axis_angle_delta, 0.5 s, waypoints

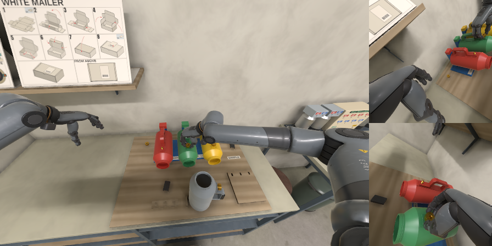R 556 -64 194, -2 1 -100, 56 83 0, 17, tips 16 31 123, 25 64 125, 6 64 124, -13 40 59. L 539 364 337, 0 0 -100, -91 42 0, 87, tips 17 5 123, 28 -98 125, 6 -99 125, -17 -99 121. Base. Head -5 41. Camera 135 -7 723, 75 -6 -66, -9 -100 0

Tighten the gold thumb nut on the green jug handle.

right position: 0.0 0.0 0.1; rotation: -0.44 -0.28 -0.85 0.7; gripper: 2.1; thumb: 0.0 -0.3 0.1; index: 0.0 0.3 0.0; middle: 0.0 0.2 0.0; ring: 0.0 0.1 -0.1
left position: 0.0 0.0 0.0; gripper: 8.7; thumb: 0.0 0.1 0.1; index: 0.0 0.0 0.0; middle: 0.0 0.0 0.0; ring: 0.0 0.0 0.0
base: 0.0 0.0 0.0
head: 0.1 0.0
